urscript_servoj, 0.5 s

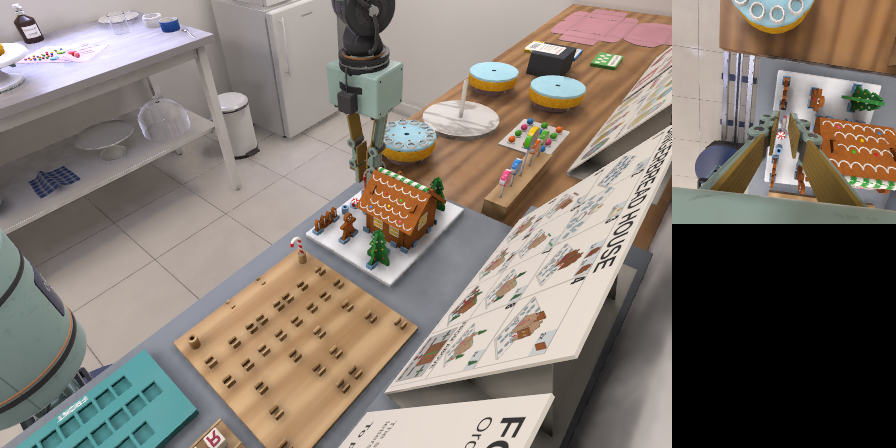R joints 30 43 96 1 40 -32, 743 -415 974, 2 0 -100, 2 -100 0, 18. Torso joints 160. Base. Camera 178 -880 1494, 52 53 -67, 67 -74 -6
servoj([0.5300, 0.7437, 1.6756, 0.0122, 0.7020, -0.5565])
rq_move(229)
set_torso([0.160])
set_base([0.000, 0.000, 0.0000])

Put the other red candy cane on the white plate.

servoj([0.5301, 0.7158, 1.6630, 0.0118, 0.7417, -0.5559])
set_base([0.000, 0.000, 0.0002])
